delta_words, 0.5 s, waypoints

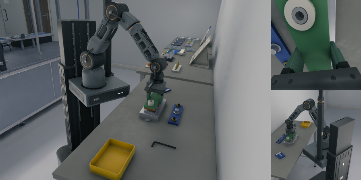R 130 454 899, 0 100 0, -94 0 35, 58. Base. Camera 520, 2 41 91, 100 -6 0

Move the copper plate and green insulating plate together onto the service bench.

R left 10 up 60 away 3 tipaway 0 close 10 B500500500
